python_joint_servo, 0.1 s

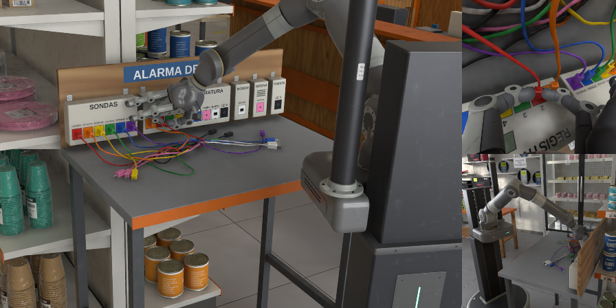R joints -6 51 35 88 -27 16 -69, 685 452 55, 34 53 -78, -37 84 41, 9, tips 0 -18 156, 30 125 156, 0 14 159, -30 126 156. Torso joints 728. Camera -1175 637 687, 91 -20 -36, -20 -98 4
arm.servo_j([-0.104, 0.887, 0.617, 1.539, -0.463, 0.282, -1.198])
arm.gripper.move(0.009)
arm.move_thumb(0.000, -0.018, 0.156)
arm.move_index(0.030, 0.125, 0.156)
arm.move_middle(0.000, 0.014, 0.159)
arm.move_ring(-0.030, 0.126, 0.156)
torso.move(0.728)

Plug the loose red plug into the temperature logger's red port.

arm.servo_j([-0.131, 0.896, 0.596, 1.496, -0.462, 0.316, -1.186])
arm.gripper.move(0.013)
arm.move_thumb(0.000, -0.021, 0.156)
arm.move_index(0.030, 0.125, 0.155)
arm.move_middle(0.000, 0.016, 0.159)
arm.move_ring(-0.030, 0.126, 0.157)
